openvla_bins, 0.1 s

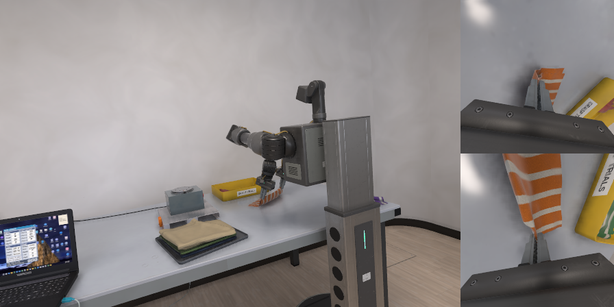R 354 231 1848, -16 93 32, -76 -32 56, 3. L 200 270 1660, -15 93 32, -76 -32 57, 3. Base. Camera 545, -11 -99 -12

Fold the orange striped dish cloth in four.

134 134 124 130 128 131 13 134 134 124 130 128 130 12 128 128 128
